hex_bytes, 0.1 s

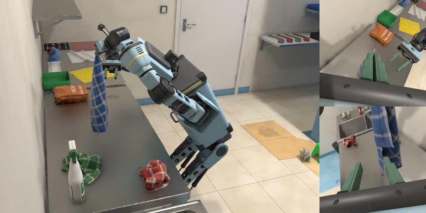R -256 698 1687, 5 37 -93, -100 -1 -6, 45. L -289 508 1532, -59 58 57, 70 1 71, 3. Base. Camera 1887, 2 46 89, 100 -3 0

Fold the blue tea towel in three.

81188582C8AE7DB7A6973800800800800800800F4A800800800
